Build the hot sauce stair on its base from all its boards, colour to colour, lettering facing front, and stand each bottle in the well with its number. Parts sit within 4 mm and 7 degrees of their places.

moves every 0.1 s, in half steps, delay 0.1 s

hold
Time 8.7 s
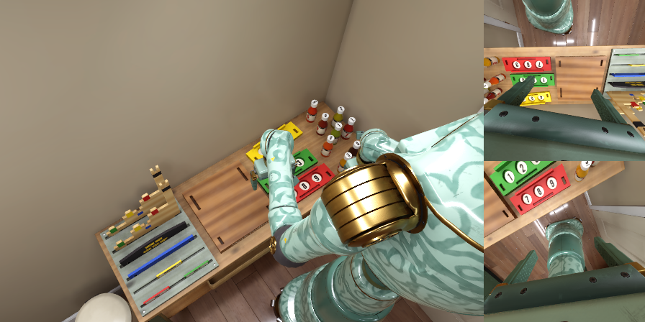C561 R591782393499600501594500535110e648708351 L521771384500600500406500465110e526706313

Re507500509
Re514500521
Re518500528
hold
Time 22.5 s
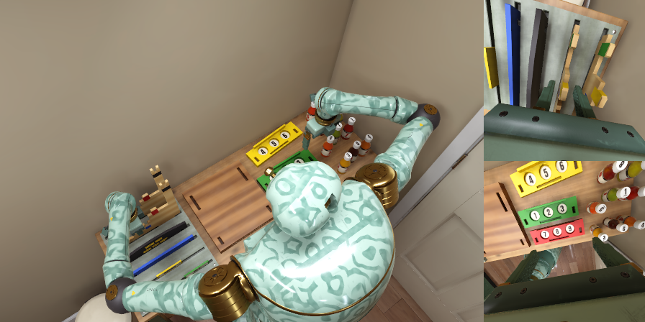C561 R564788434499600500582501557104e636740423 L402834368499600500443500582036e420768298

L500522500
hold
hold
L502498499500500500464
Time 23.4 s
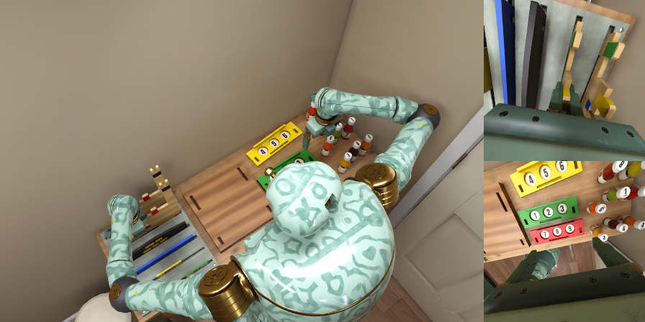C561 R564788434499600500582501557104e636740423 L403837368500600500443500582009e420769299

L502444501500490500500
L514418506502478499500
L529406513502468499500
L556420521500464500500
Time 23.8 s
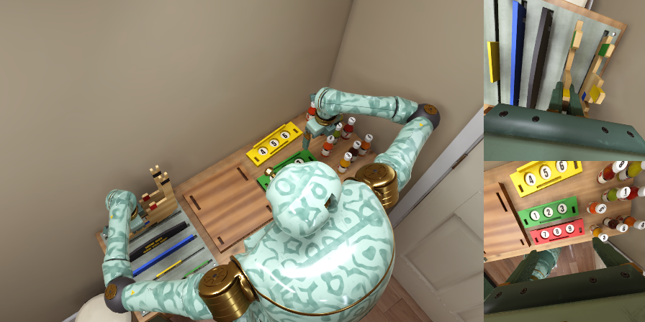C561 R564788434499600500582501557104e636740423 L405824369499600500434499575009e417763298

L580442531500462500500
L595468539501462498500
L600486542501462498500
L601496542501462498500
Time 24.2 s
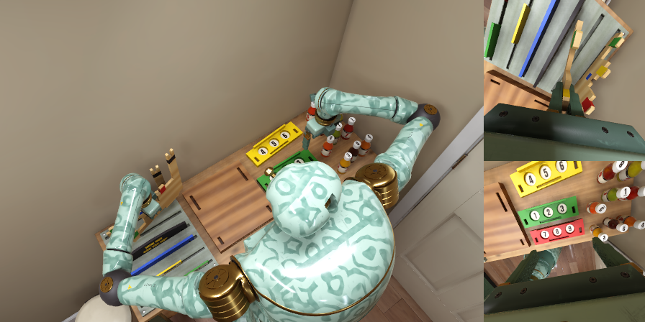C561 R564788434499600500582501557104e636740423 L422814376499600500415499553009e417761306

L603500541502462499500
L603504541502462499500
L603508539502464499500
L600512538501464498500
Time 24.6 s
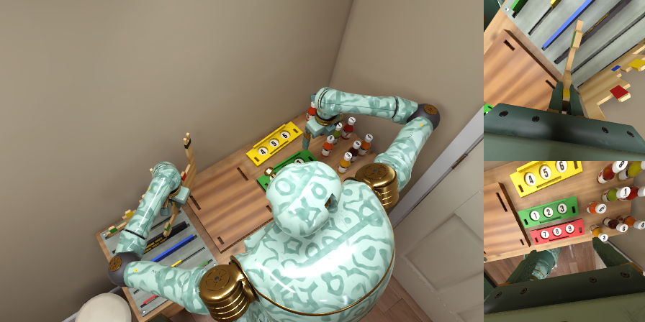C561 R564788434499600500582501557104e636740423 L445815385499600500403499526009e422762319

L601512540501462498500e540516566
L603514539502462499500e547518568
L602518537502462499500
L600518538502462499500
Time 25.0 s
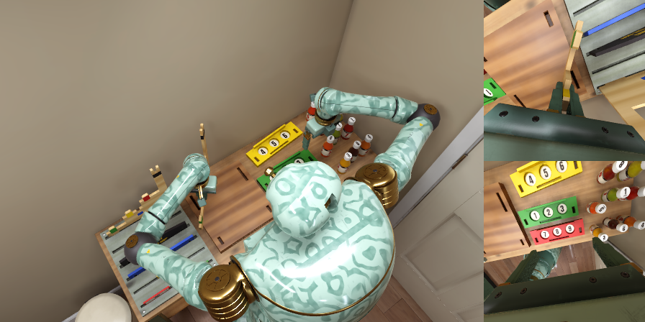C561 R564788434499600500582501557104e636740423 L467818394499600499400499497009e431765334

L602518535502462499500
L602520535502462499500
L600520538502464499500
L598520536502464499500e580516548
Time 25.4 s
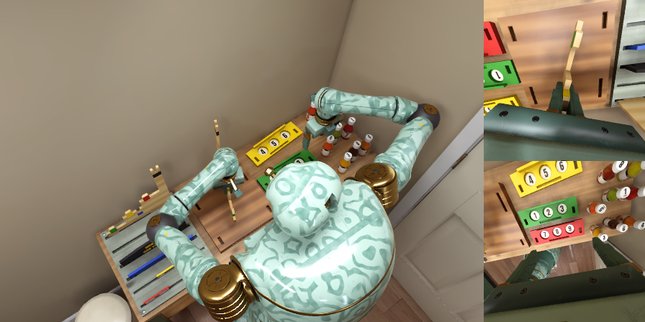C561 R564788434499600500582501557104e636740423 L489823402499600499405499469009e446767348

L595520535504464499500
L581516529504470501500
L562512522502476501500
L535506513502486499500
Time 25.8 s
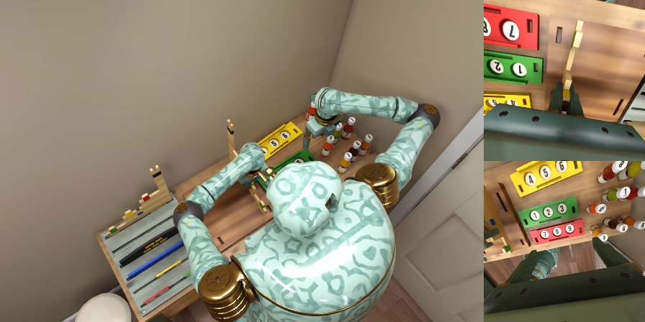C561 R564788434499600500582501557104e636740423 L509827409499600499416499446009e463769356

hold
hold
hold
hold
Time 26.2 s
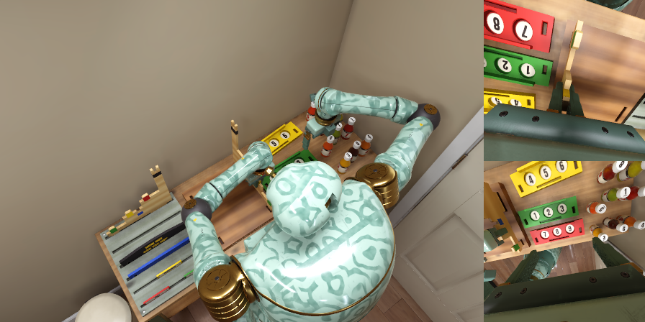C561 R564788434499600500582501557104e636740423 L511828410499600500418499443009e464769357

hold
L499504498502502501500
L497512497504502501500
L497516497
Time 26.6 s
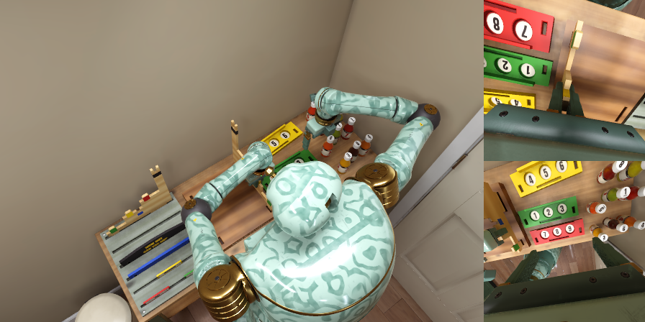C561 R564788434499600500582501557104e636740423 L511829410499600501417500444009e463770356

L498518499
L500524500
L500530500
L499520498
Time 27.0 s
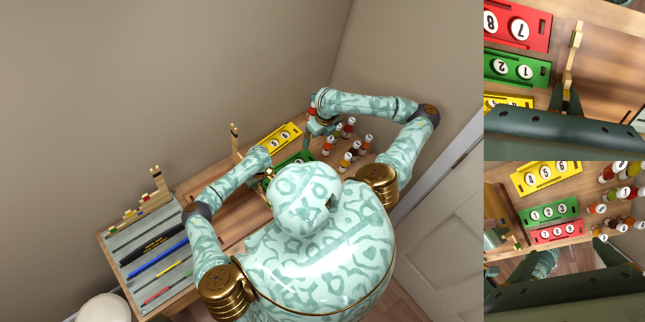C561 R564788434499600500582501557104e636740423 L511834410500600501418500443009e465773355

hold
hold
L499502498500502500520
hold
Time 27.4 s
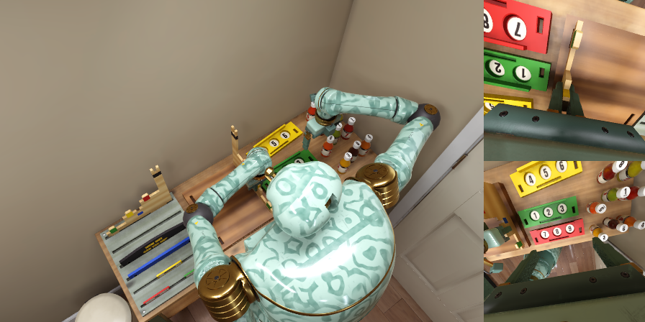C561 R564788434499600500582501557104e636740423 L511835410499600502417500443009e465773354

hold
hold
L500480500
L502448499
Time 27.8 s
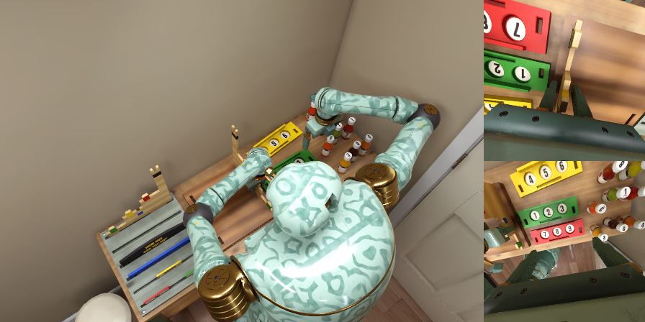C561 R564788434499600500582501557104e636740423 L511835410499600501417500444029e464772355

L494422495501504502500
L483412490499512502500
L460424482498522501500
L430454472498530501500
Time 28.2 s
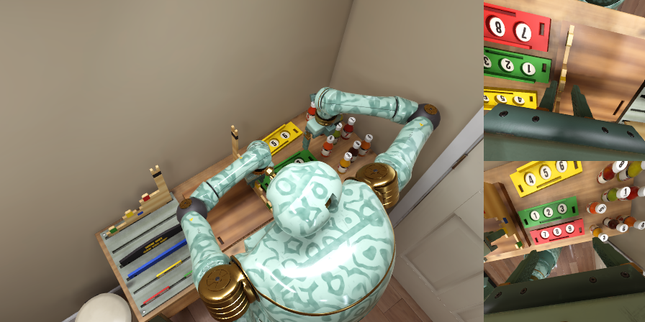C561 R564788434499600500582501557104e636740423 L508819409499600502414500450029e456764356

L410480463498536501500
L404494461498538501500e428508446
L402502462498538501503e435514440
L404506461498536501500e440510436
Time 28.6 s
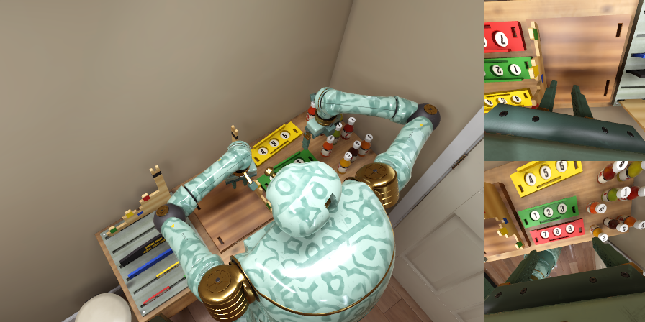C561 R564788434499600500582501557104e636740423 L489815401499600502403499474029e440764345

L404506461499536502500e444506435
L404506461499536502500e450506433
L404506463499536502500e455506432
L404506463499536502500e462504432
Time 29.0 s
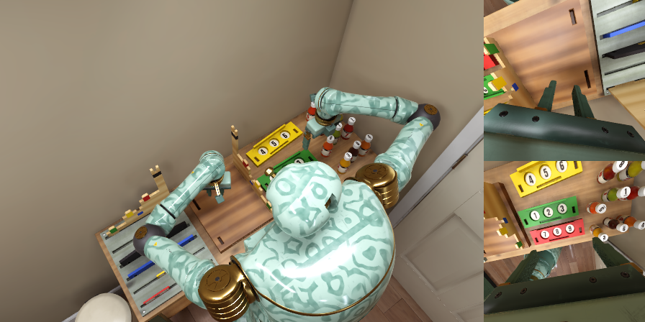C561 R564788434499600500582501557104e636740423 L468816393498600502400498502032e429766329

L404504463499538502500
L405504465499538502500
L403506467499536502503
L403506467501536502500
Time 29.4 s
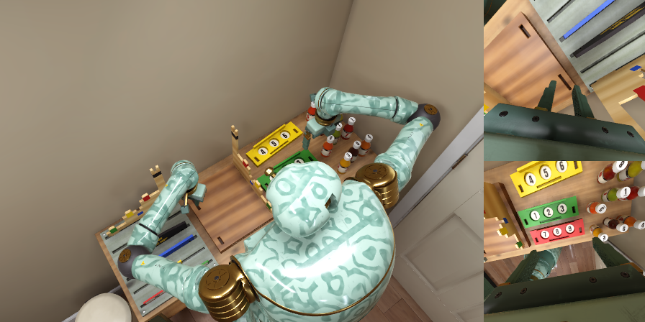C561 R564788434499600500582501557104e636740423 L447817385498600502405497530032e422766315

L402504470501536502500
L402504472501536502500
L402504476501538502500
L399504483501538502500
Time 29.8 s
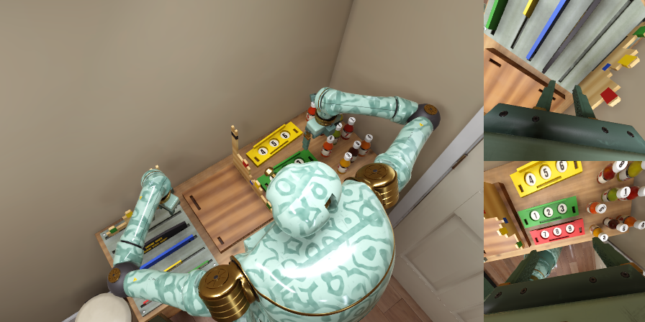C561 R564788434499600500582501557104e636740423 L425818379498600503416496555035e418764304

L400504493501536502500
L401504503501536502500
L412502513501532502500
L427500515501528502500
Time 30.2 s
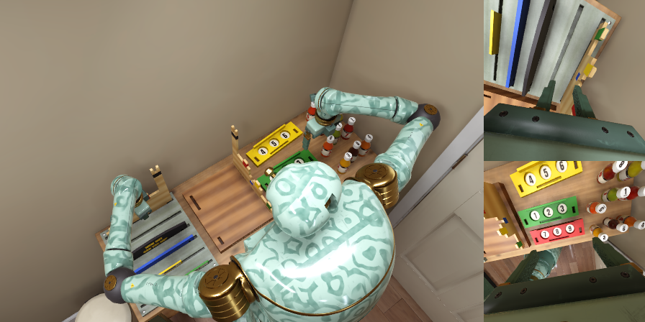C561 R564788434499600500582501557104e636740423 L403819378498600503434496575035e418763306

L451500512501520504500
L478500504
hold
hold
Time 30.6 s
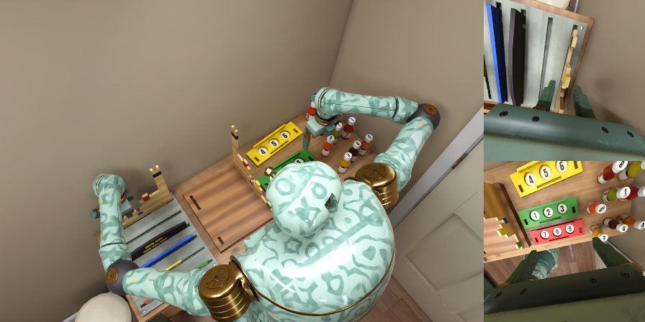C561 R564788434499600500582501557104e636740423 L394820379497600504443495582035e419763309

L502498501500500500500
hold
hold
hold
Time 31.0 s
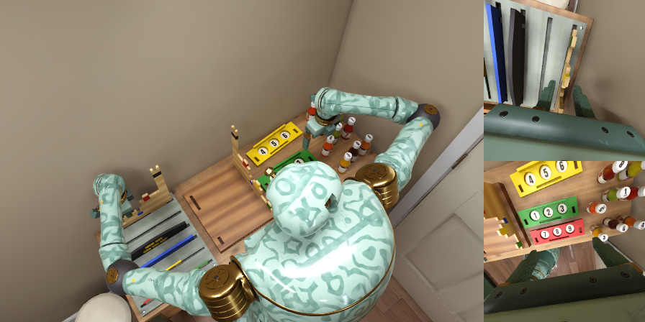C561 R564788434499600500582501557104e636740423 L394819380497600504443495582035e419763309

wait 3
L502498499
hold
hold
L500522500
L499546502
L499558502
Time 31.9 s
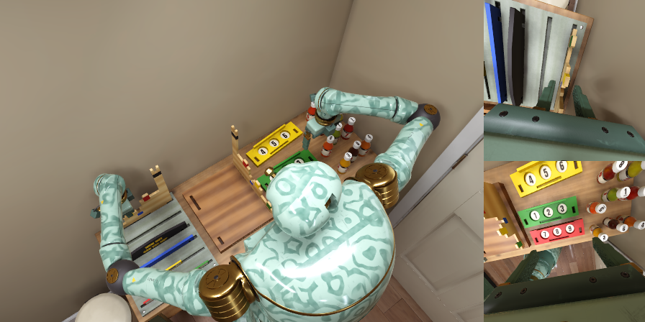C561 R564788434499600500582501557104e636740423 L394823380497600504443495582035e420765310

L501560502
L501554502
L501542502
L498520501
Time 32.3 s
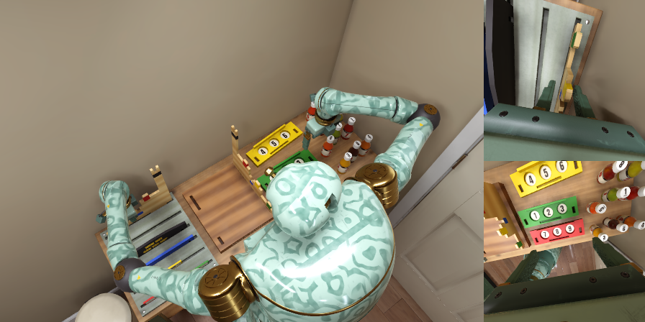C561 R564788434499600500582501557104e636740423 L394835380498600504443495582035e423769312

hold
hold
L501500498500500500465
hold
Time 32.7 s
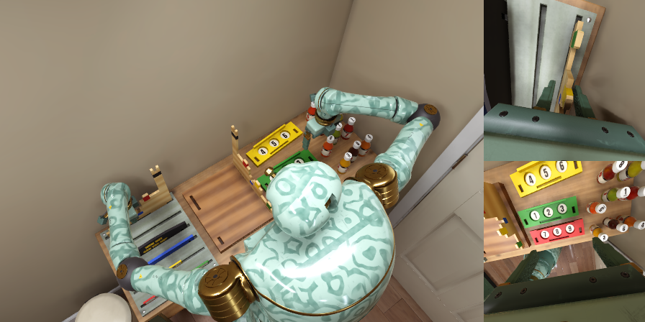C561 R564788434499600500582501557104e636740423 L394837380497600504443495582027e423770312

L500498500
hold
L500496500501498502500
L502474499501494502500
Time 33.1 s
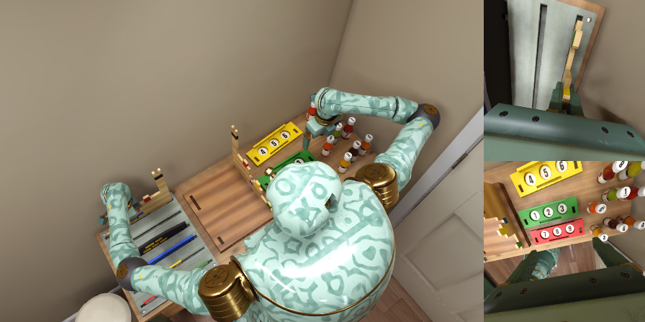C561 R564788434499600500582501557104e636740423 L394837380497600504443495582009e423770312

L505448496500490500500
L515434496501478498500
L526432495501466498500
L541438492499464498500
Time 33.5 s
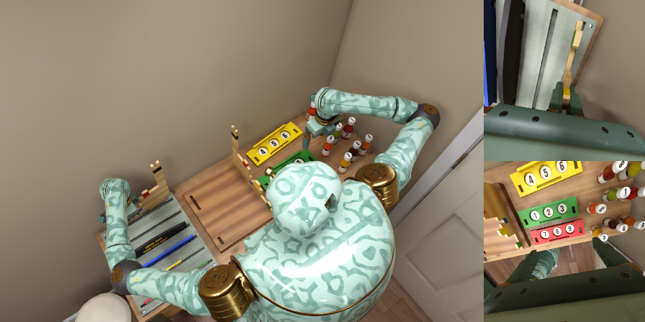C561 R564788434499600500582501557104e636740423 L397824380496600504431495572009e420765308

L554448493499462498500
L564460492499462496500
L571468492499462496500
L573476494499462496500
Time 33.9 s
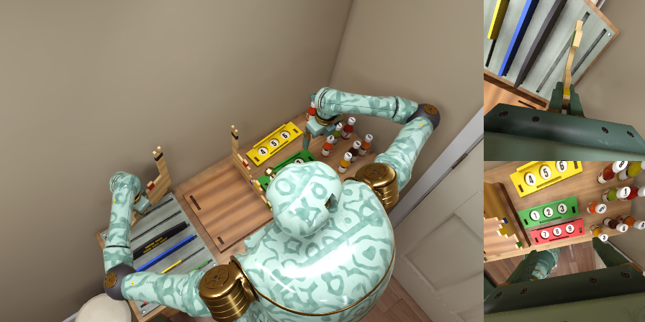C561 R564788434499600500582501557104e636740423 L410816378496600502413496549009e418762305

L573482494499464496500
L574484496499464498500
L576486497501462498500
L577490499501462498500e503504512
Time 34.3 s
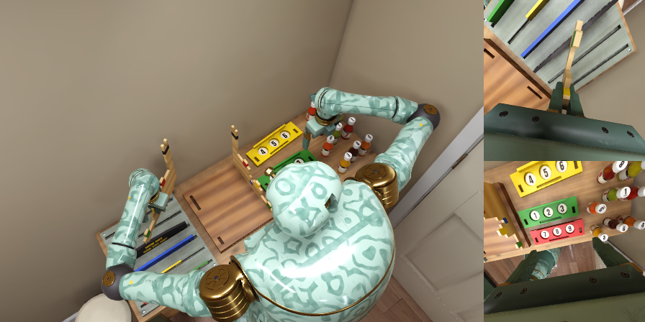C561 R564788434499600500582501557104e636740423 L426812377497600501403497523009e417760305

L575494499499464498500
L575498501499464496500
L575498501501462498500
L575500501501462498500
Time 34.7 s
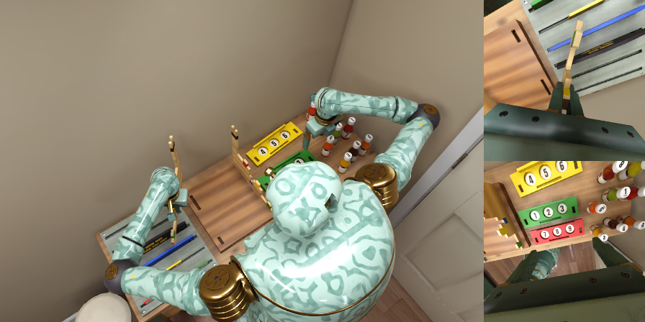C561 R564788434499600500582501557104e636740423 L443812377498600499400498494009e418761310

L573504502501464498500
L571514502501464498500
L568524503501464498500
L559538502501462498500
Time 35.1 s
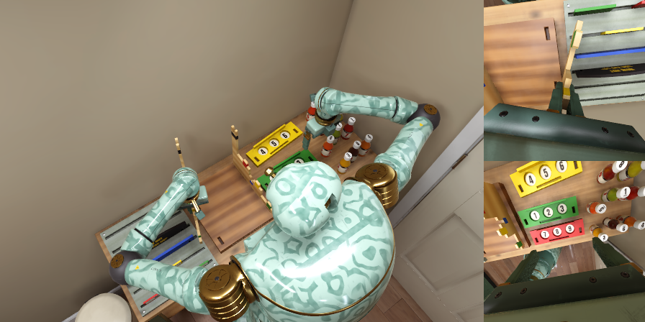C561 R564788434499600500582501557104e636740423 L458815378499600499406499467009e421763317

L546548501502464499500
L530550502502470499500e521538502
L515544500502476499500
L504526499502486499500
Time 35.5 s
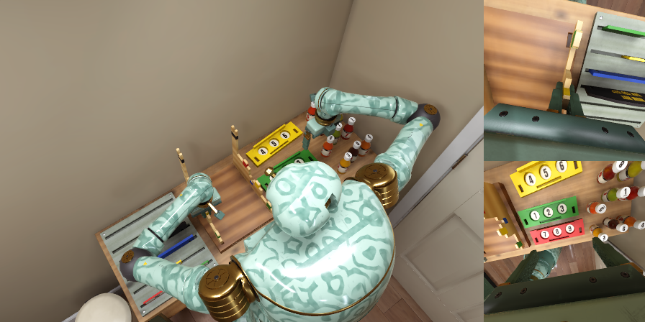C561 R564788434499600500582501557104e636740423 L466826378500600500416500445009e425770318

hold
L500498500
hold
hold
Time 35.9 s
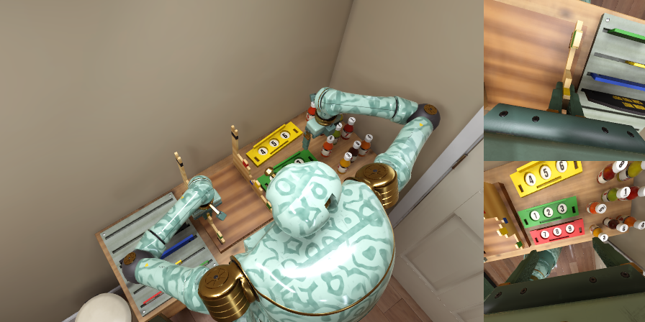C561 R564788434499600500582501557104e636740423 L466827378500600500417500444009e426771318

hold
L498504501502498501500
L496512501
L498516501
L500518500
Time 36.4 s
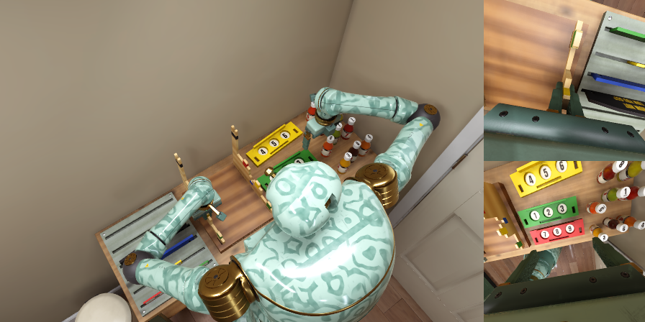C561 R564788434499600500582501557104e636740423 L465830379500600501418500443009e426772317

L500526500501500502500
L500530500
L502518499
L502504499
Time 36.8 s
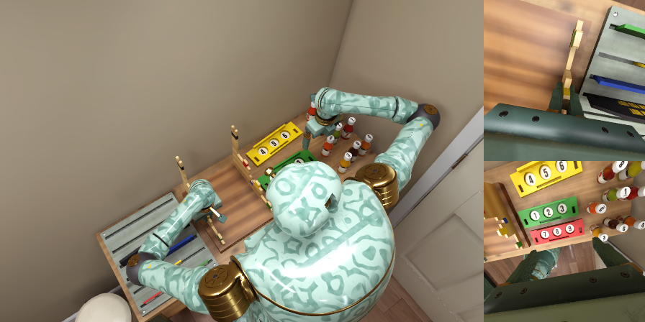C561 R564788434499600500582501557104e636740423 L465835379499600500418500443009e428775317

hold
hold
L500502500502500499520
hold
hold
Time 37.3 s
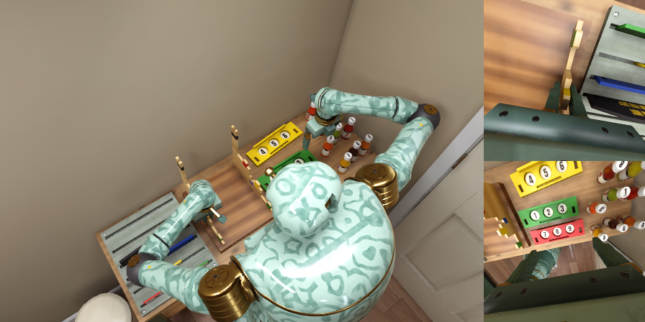C561 R564788434499600500582501557104e636740423 L465835379499600501418500443029e428775317

hold
L499480498
L499448498
L499428498500504500500
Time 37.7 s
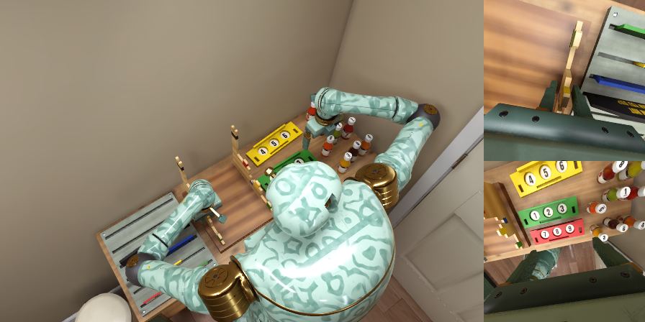C561 R564788434499600500582501557104e636740423 L465830379499600502418500443029e426772317

L499424498498512501500
L491436492498522501500
L479458483500532500500
L470480475500536500500
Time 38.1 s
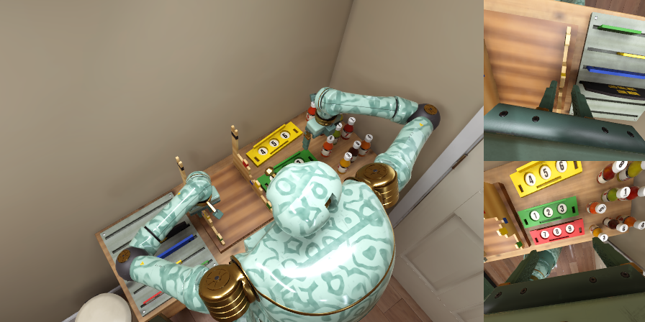C561 R564788434499600500582501557104e636740423 L463817377499600502410500457029e422764317

L465496471498536501500e488502460
L465508471498536501503
L465516471500536500500
L465518471500536500500
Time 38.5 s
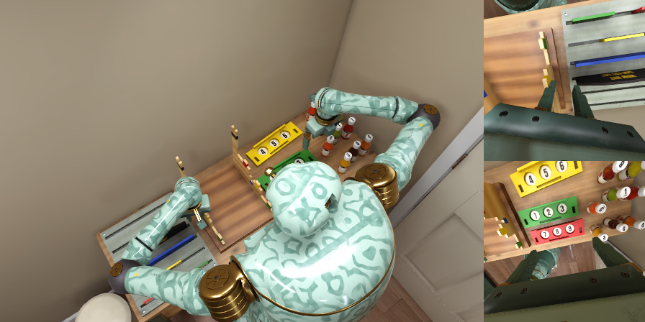C561 R564788434499600500582501557104e636740423 L455818370500600501401500483032e419765307

L465518473500536500500
L467520472500536500500
L467520472500536500500
L467520472500536500500
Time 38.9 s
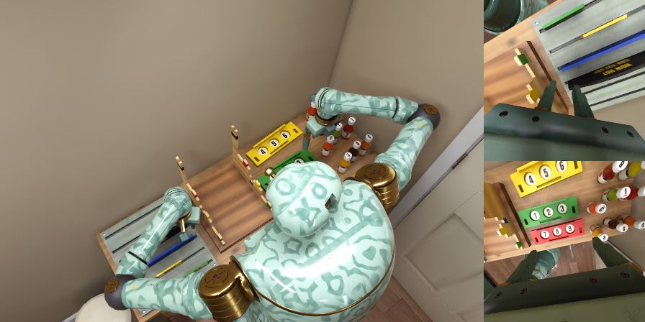C561 R564788434499600500582501557104e636740423 L447822364500600501401500511032e418766297

L465520473500536500500
L465520473500538500503
L465520473501538502500
L467518472501536502500
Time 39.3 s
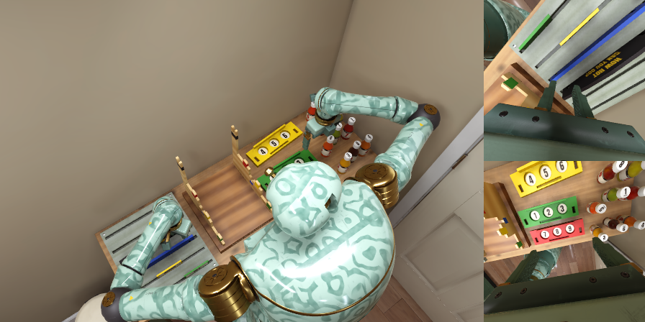C561 R564788434499600500582501557104e636740423 L439827358500600501408500539035e418765289

L467518472500536500500
L467518472500536500500
L465518473501536502500
L467520472500536500500
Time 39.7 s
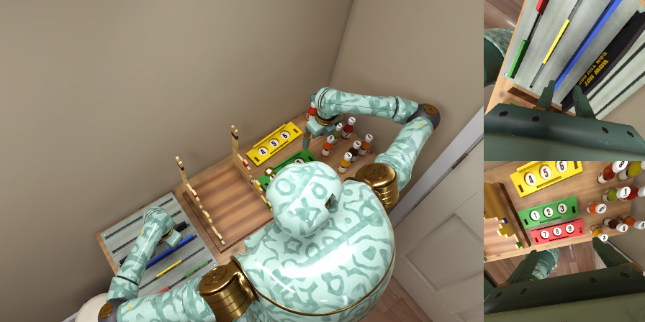C561 R564788434499600500582501557104e636740423 L432831352500600501422500562035e418763282

L467520472500536500500
L468518476500534500500
L476518480500528500500
L483514486501520502500
